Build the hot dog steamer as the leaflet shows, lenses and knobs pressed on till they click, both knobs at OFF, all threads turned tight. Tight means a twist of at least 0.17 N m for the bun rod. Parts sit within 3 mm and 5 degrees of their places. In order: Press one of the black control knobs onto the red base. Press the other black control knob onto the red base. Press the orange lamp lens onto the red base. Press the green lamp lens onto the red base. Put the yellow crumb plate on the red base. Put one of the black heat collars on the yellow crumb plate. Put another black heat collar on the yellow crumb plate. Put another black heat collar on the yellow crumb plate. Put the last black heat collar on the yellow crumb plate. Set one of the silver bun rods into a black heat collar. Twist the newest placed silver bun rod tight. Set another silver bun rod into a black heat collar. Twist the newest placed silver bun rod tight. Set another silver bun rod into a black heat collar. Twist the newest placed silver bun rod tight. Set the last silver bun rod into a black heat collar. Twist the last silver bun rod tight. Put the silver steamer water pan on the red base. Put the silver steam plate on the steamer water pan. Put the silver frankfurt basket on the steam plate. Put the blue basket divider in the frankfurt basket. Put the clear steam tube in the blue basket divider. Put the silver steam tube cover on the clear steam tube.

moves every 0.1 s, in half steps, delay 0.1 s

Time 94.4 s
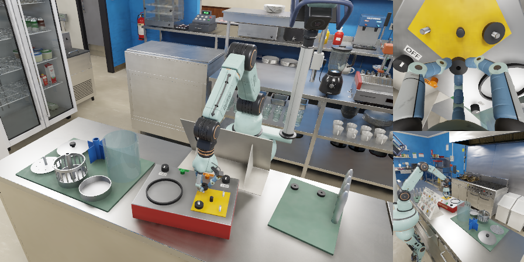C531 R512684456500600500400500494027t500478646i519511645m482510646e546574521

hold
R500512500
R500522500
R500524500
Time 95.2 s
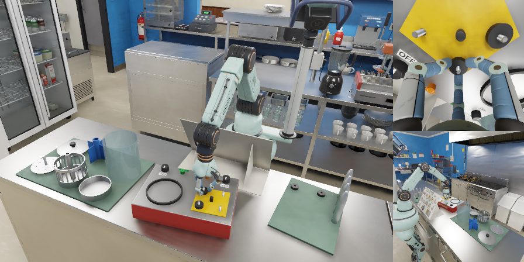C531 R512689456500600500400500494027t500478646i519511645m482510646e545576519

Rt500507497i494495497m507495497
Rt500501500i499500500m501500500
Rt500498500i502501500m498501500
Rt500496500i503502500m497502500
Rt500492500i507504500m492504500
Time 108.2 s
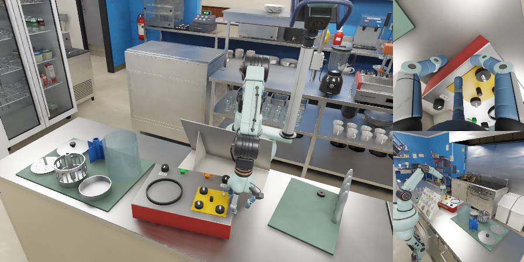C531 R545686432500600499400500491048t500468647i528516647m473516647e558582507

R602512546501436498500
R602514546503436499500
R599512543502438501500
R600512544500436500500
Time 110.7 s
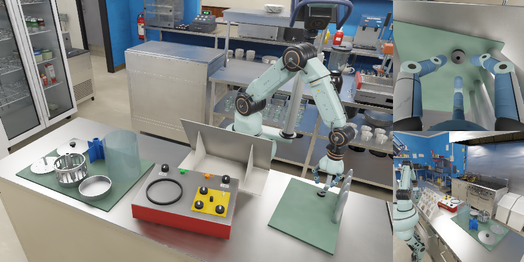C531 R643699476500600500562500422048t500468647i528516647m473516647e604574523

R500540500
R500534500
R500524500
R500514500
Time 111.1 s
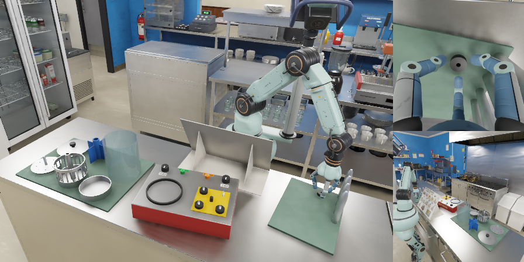C531 R643707476500600500562500422048t500468647i528516647m473516647e606577519

hold
hold
hold
Rt500505500i496497500m505497500
hold
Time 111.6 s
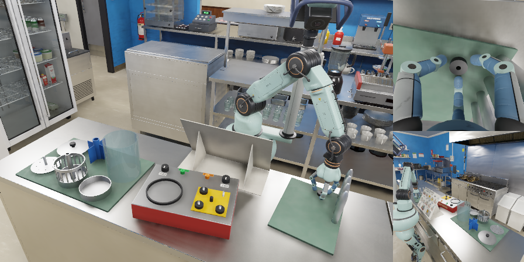C531 R643708476500600500562500422047t500468647i528516647m473516647e607578519

Rt500505500i496497500m505497500
Rt500505500i495498500m505497500
Rt500505500i495498500m505497500
Rt500505500i495498500m505497500
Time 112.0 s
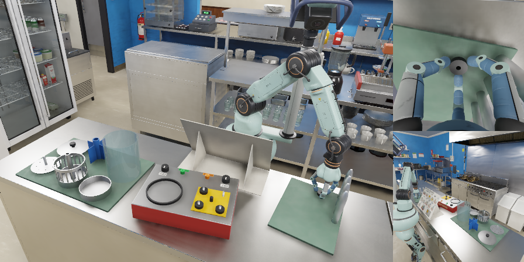C531 R643708476500600500562500422033t500476647i522513647m479512647e607578519

Rt500505500i495497500m506497500
Rt500503499i496497499m505497498
Rt500508496i490494495m511494494
Rt500512494i484491491m516490490
R498492499t500514494i483490491m517490491
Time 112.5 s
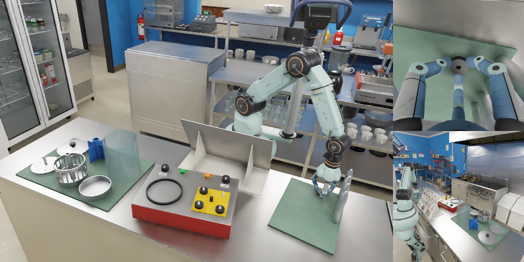C531 R643708476500600500562500422028t500478647i520511647m482511647e607578519

R498478499t500513494
R488472497t500511495i487492493m513492493
R468472490500502500500t500509496i490494495m511493495
R441472484500504500500
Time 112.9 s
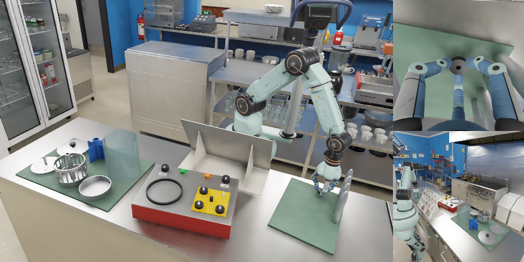C531 R642705476500600500562500422027t500478646i519511646m482510647e605576520

R417472477500504500500
R400472473500504500500i489493495
R393470473500506500500
R394470471499506502500t500510496i489493494m512492494
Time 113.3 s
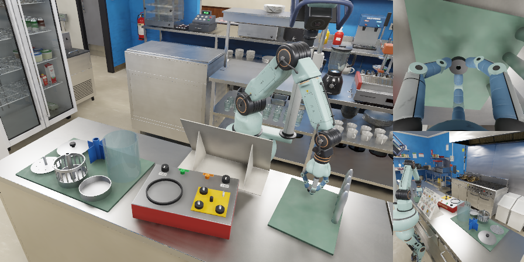C531 R625699471501600500560500420027t500478646i519511646m482510647e595571522

R397472470501506503500t500511495i487492493m513491492
R397472470501506503500t500513495i485491493m515490492
R392472470500506500500t500513494i485491492m516490491
R395474472500506500500
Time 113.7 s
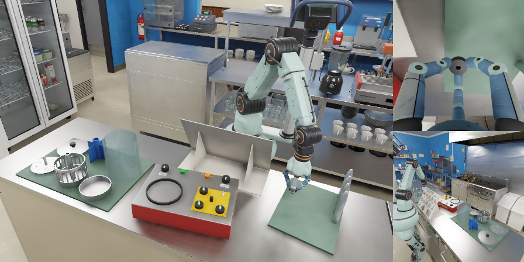C531 R602692465500600500556500417027t500478646i519511646m482510646e583568523

R395472472501506503500t500511495i488492494m513492493
R395472472501504503500t500513495i486491493m515491492
R394470474499504502500t500513494i485490492
R395470477
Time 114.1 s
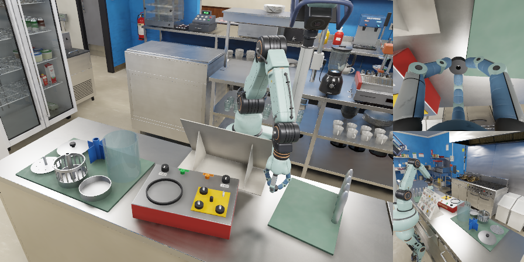C531 R579686459501600500553500415027t500478646i519511646m482510646e573567524

R393468480
R391466481501498503500
R395466484501496503500
R399468484499496502500
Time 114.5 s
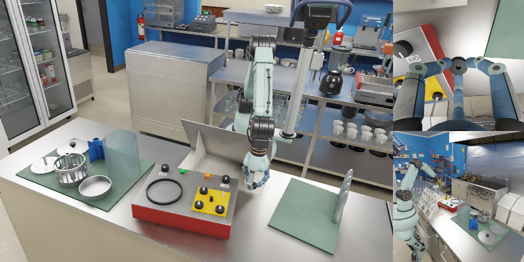C531 R556679454500600500553500415027t500478646i519511646m482510646e565567525

R404470485500496500500
R417474487
R439482490499498502500t500511495i488492494m513491493
R465488495499498502500t500510496i490492495m511492494
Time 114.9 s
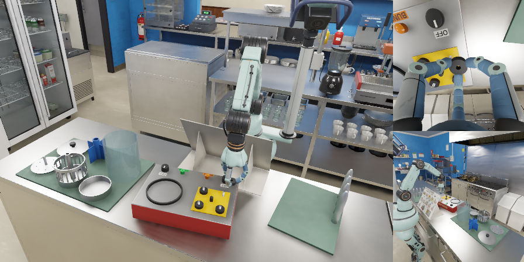C531 R535673451501600500555500416027t500478646i519511646m482510646e557568524

Rt500509497i490493496m510492495
hold
Rt500510496i490493495m510493495
hold
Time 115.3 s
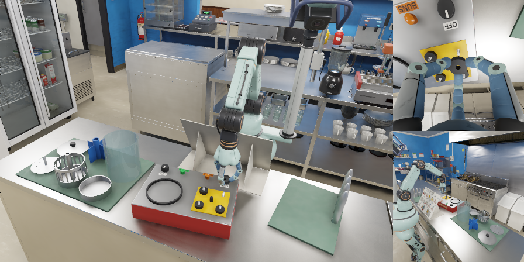C531 R531671450500600500555500417027t500477647i519511646m482509646e555569524

R501506498
R499518497502500501500
R499534497
R499546497504500501500
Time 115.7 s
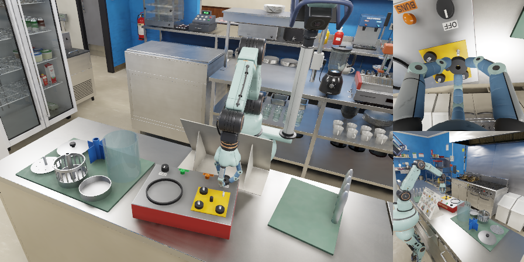C531 R531673450500600500555500417027t500477647i519511646m482509646e555569523

R501544498
R500532500
R500522500
R499516502
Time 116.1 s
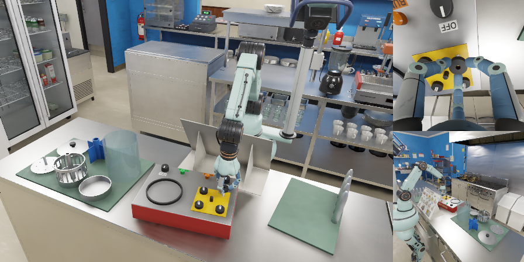C531 R531682450500600502555502417027t500477647i519511646m482509646e554573519

R500510500
R500504500
hold
hold
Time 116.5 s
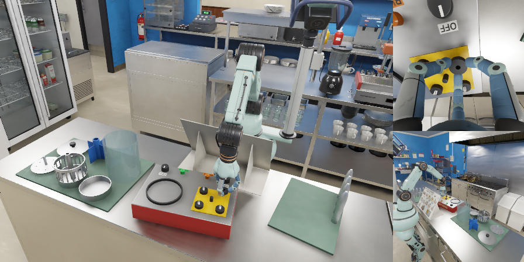C531 R531684450500600502555502417027t500477647i519511646m482509646e554573518

R500510500
R500522500
R500524500
R500520500
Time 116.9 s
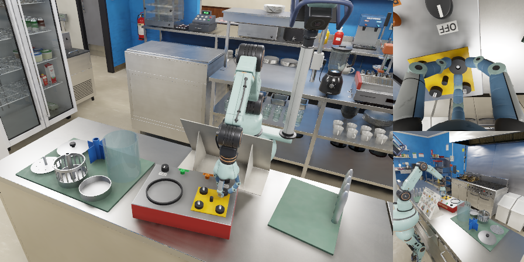C531 R531686450500600502555502417027t500477647i519511646m482509646e553574517

R500512500
hold
Rt500511495i490492495m511493495
Ri491493495m510493495
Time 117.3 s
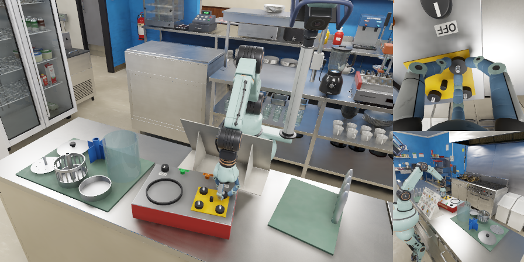C531 R531689450500600502555502417027t500478646i519511646m482510646e553575516

Rt500508497i493494497m507495497
R500500500t500503499i497498499m503498499
R500498500t500499500i501501500m499500500
Rt500497500i503502500m497501500
Rt500495500i504502500m496502500
Rt500492500i506504500m492505500
Rt500495500i505503500m494504500
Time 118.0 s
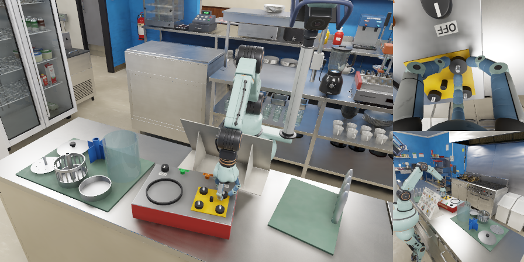C531 R531689450500600502555502417034t500474647i522512646m479511647e553575516

Rt500498500i503502500
Rm499501500
Rm500501500
R500498500
R500486500
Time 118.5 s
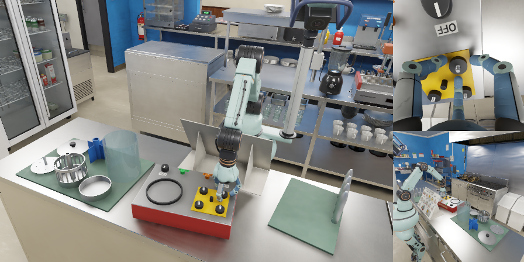C531 R531689450500600502555502417045t500469647i527515647m474515647e553575516

R503474499
R516468501
R535468502
R564468502
